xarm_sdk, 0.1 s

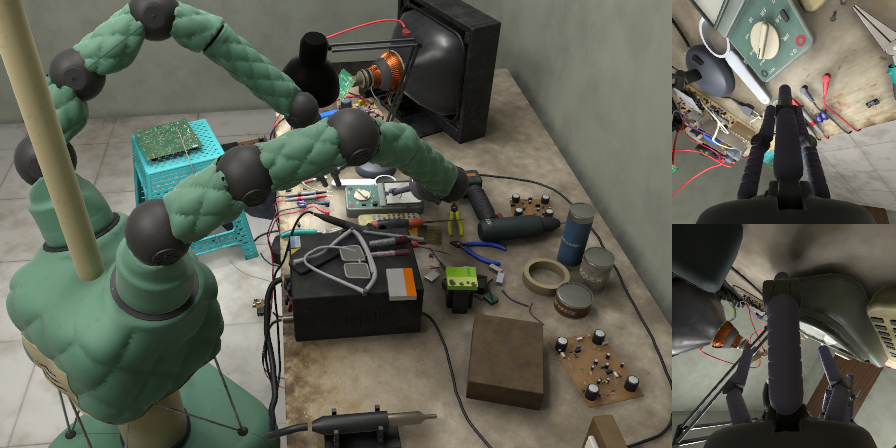R 695 -271 54, 46 69 -56, -59 -23 -77, 102. L 553 -131 82, 36 -2 -93, -82 -49 -31, 25. Camera -452 -1010 1022, 59 51 -63, 64 -77 -2
right.set_servo_cartesian([694.6, -271.0, 53.8, -125.8, 17.9, -46.0])
right.set_gripper_position(849)
left.set_servo_cartesian([553.2, -131.0, 82.1, -161.6, -11.2, -62.9])
left.set_gripper_position(207)

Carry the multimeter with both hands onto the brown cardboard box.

right.set_servo_cartesian([694.3, -270.3, 57.2, -125.7, 17.4, -46.0])
left.set_servo_cartesian([556.8, -136.1, 82.8, -152.2, -8.9, -86.0])
left.set_gripper_position(282)
